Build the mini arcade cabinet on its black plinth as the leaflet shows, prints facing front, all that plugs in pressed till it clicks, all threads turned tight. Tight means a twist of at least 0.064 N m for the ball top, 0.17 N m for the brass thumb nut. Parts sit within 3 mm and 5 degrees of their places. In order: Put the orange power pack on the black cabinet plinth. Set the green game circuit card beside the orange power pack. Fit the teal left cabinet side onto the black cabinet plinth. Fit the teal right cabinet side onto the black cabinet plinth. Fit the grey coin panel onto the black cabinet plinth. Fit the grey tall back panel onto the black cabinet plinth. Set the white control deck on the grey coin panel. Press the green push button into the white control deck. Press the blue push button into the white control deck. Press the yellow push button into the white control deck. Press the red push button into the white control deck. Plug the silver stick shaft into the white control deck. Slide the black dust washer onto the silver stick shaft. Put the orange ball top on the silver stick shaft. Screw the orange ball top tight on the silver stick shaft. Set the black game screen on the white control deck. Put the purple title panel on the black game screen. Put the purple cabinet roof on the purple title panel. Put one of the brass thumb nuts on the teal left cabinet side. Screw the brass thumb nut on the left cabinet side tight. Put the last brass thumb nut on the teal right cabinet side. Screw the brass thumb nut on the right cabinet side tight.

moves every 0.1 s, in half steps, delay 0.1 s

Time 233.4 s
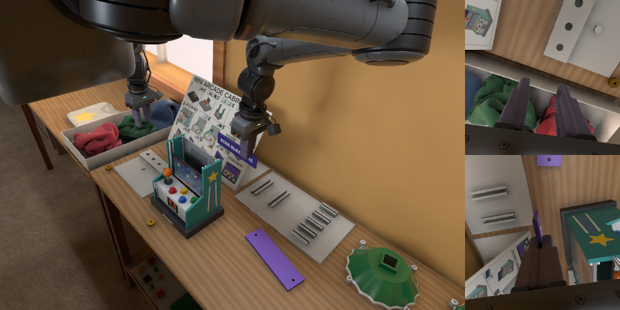C538 R514630411498600503428501430004e556530357 L423657490500600500441500419034e373532497

R398452490e478476557
R400460489501500502500e465454576
R411486490e463474570
R426514490e461512556
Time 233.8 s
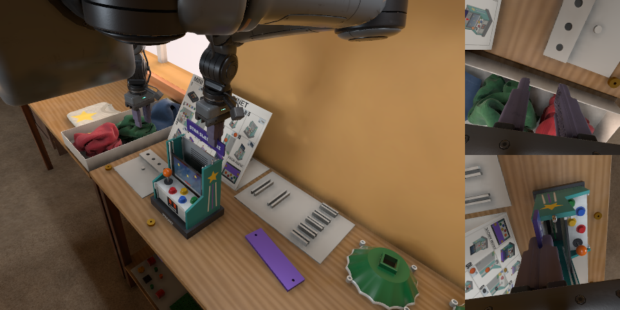C538 R494620409497600504428501430004e551523371 L423657490500600500441500419034e373532497

R454532493e478528530
R485536498501500502500
R500524500
R500508500
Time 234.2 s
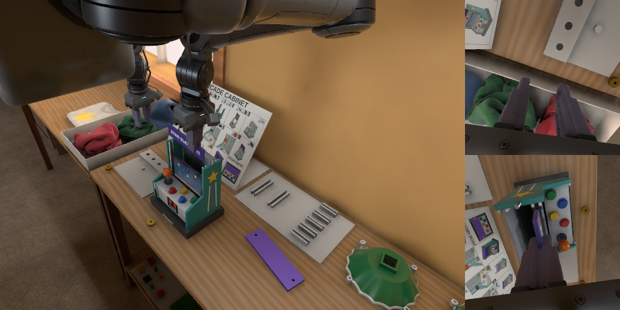C538 R481625408497600504428500430004e545528378 L423657490500600500441500419034e373532497

hold
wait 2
R502502499
R502504499
R500506500
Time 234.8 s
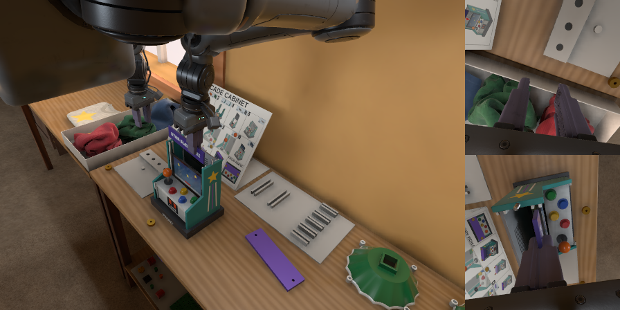C538 R481626408496600504428500430004e545529378 L423657490500600500441500419034e373532497

R500508500
R500510500
R501510497
R503506495
